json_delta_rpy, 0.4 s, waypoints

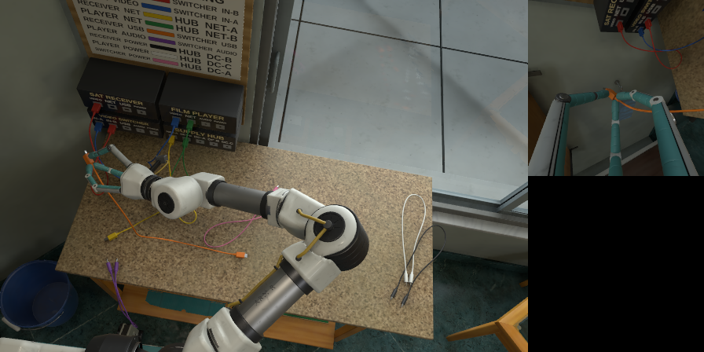R 485 103 406, 36 84 -41, -67 -8 -74, 12, tips 0 -22 199, 8 3 199, -7 3 199. Base. Camera 15 -292 1419, 45 -3 -89, 11 -99 8

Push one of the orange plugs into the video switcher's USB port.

{"arm": {"position": {"x": 27.0, "y": 7.7, "z": -65.9}, "rotation": {"roll": 13.4, "pitch": 10.6, "yaw": -8.7}, "grip": 0.05, "index": {"index_x": -12.8, "index_y": -0.8, "index_z": -4.4}, "middle": {"middle_x": 12.3, "middle_y": -1.6, "middle_z": -4.3}}, "base": {"forward": 0.1, "left": -0.1, "turn_left": 0.0}}
